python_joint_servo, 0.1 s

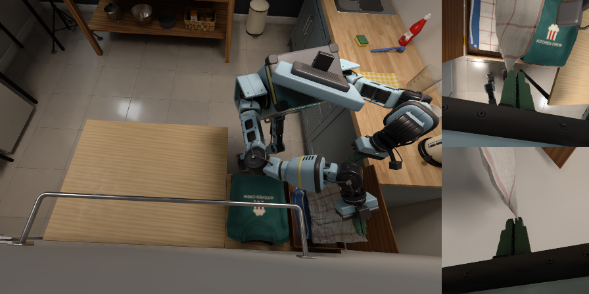R joints 119 18 -58 76 47 -82 -123, 715 -97 416, 81 13 -58, 2 97 25, 2. L joints 143 14 -79 77 114 -95 50, 488 -7 418, 9 -27 -96, -36 -90 22, 2. Torso joints 421. Base. Camera 609 -578 1131, -39 14 -91, 27 96 4
right.servo_j([2.080, 0.307, -1.020, 1.318, 0.825, -1.423, -2.143])
right.gripper.move(0.002)
left.servo_j([2.488, 0.248, -1.375, 1.350, 1.993, -1.664, 0.870])
left.gripper.move(0.002)
torso.move(0.421)
base.move(0.000, 0.000, 0.000)

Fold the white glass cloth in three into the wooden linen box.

right.servo_j([2.061, 0.328, -1.027, 1.346, 0.824, -1.445, -2.130])
right.gripper.move(0.000)
left.servo_j([2.467, 0.241, -1.381, 1.383, 1.977, -1.635, 0.899])
left.gripper.move(0.000)
